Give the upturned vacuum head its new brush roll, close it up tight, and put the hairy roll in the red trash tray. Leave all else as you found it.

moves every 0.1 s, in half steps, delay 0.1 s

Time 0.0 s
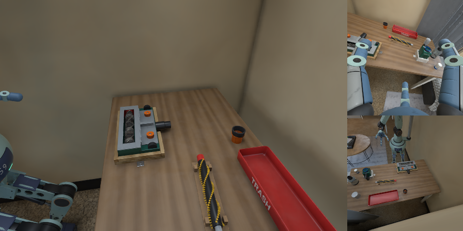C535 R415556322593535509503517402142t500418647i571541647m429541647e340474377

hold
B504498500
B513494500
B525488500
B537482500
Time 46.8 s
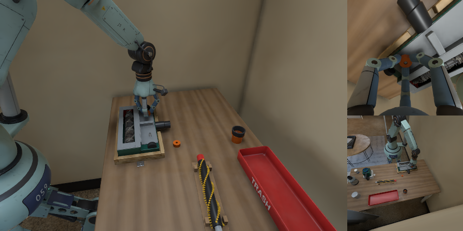C535 R472616424500600500415500448020t500482646i517509646m485510645e425495380

Rt500511495i485492493m514496494
Rt500512495i484491492m515495493
Rt500510495i487493493m512496494
Rt500504498i495497498m504498498
R500498500t500499500i501500500m499500500
R500496500t500497500i503501500m497501500
R500496500500508500500t500495500i504502500m496503500
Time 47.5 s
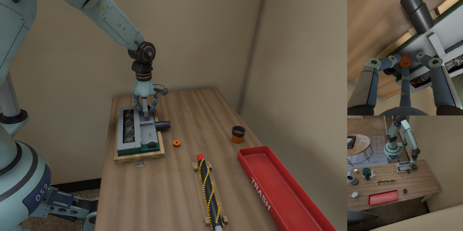C535 R472616424500600500416500446023t500481646i518509647m484510646e425495380

R500492500499550498500t500494500i504503500m495503500
R500490500499594498500i502503500m496502500
R500492500500614500500
R500496500500618500500m499500501
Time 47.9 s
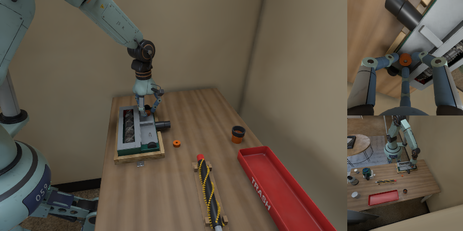C535 R472614424500600500402500480034t500475646i522512647m479513646e424494379

R500498500499620498500
R500500500497618499500
R500500500500620500500
R500500500500618500500
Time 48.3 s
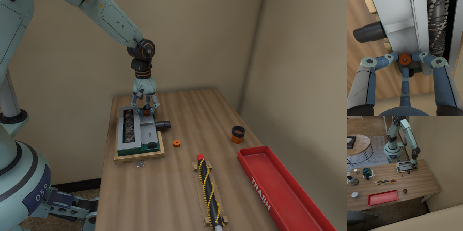C535 R472613424500600500423500564035t500474646i522513647m478513647e424494379

R500500500500620500500
R500500500499620498500
R500500500497618499500
R500500500500620500500
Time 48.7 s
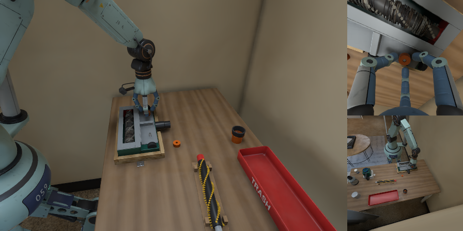C535 R472613424500600500502500600035t500474646i522513647m478513647e424494379

R500500500500620500500
R500500500500620500500m499500500
R500500500499620498500
R500500500499618498500
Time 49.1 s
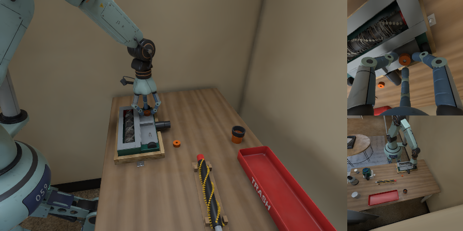C535 R472613424500600500580500560035t500474646i522513647m478513647e424494379

R500500500500616500500
R500500500500620500500
R500504500499618498500
R500508500499618498500
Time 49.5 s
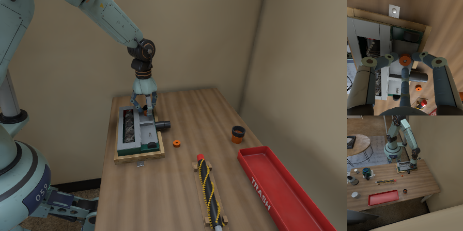C535 R472613424500600500597500475036t500474646i522513647m477513647e424494379

R500508500500616500500
R500508500500618500500
R500506500499618498500
R500504500499610498500
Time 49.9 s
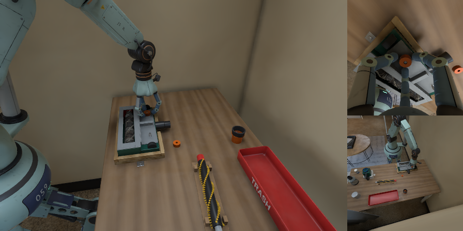C535 R472615424500600500550500414036t500474646i522513647m477513647e425494379

R500502500500566500500
R497502499500524500500m498499500
Rm496499501
R498502501
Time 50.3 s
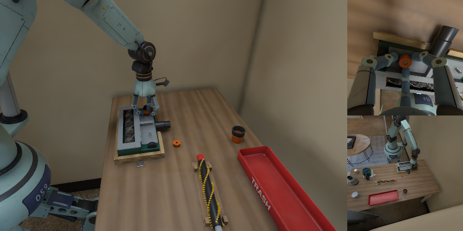C535 R472615424500600500488500401034t500474646i522513647m481513646e425495380

Rt500505500i496497500m500497501
R498502501500496500500m501497501
R498502501500494500500t500505500i496497500m502497501
Rt500505500i495498500m503498500
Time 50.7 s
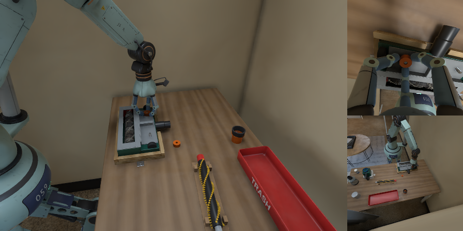C535 R472616424500600500490500401027t500478646i519511647m482511646e425495380

Rt500505500i499500500m499500500
Rt500505500
R500502500500492500500t500503499i494497498m505497498
R500502500500450500500t500508496i486491493m514492494
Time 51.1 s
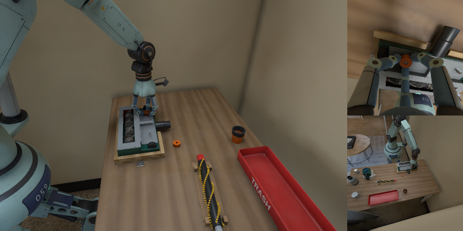C535 R472616424500600500492500400024t500482647i519511647m482511646e425495380

R500502500500406500500t500514492i478487488m521488489
R500500500501386502500t500516491i478486486m522488487
R501500502501384502500i479486487
R501500502503382501500
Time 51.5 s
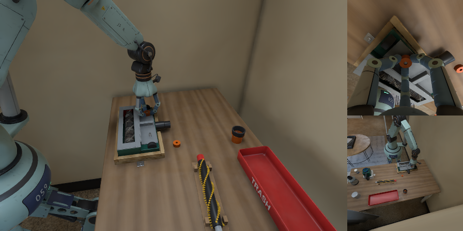C535 R472616424500600499557500418021t500483646i516511646m483509646e425495380

R501500502503380501500
R501500502501382502500m522489487
R501500502500384500500
R499500503500384500500
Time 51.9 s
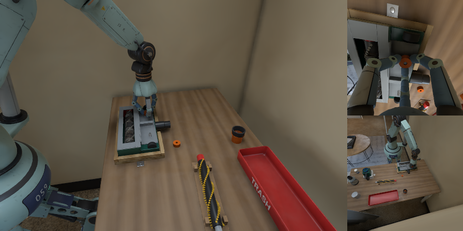C535 R472616423500600500599500483021t500483646i515511646m483509646e425495380

R499500503501380502500i482486488
R499500503501382502500
R499500503501380502500
R499500503501382502500
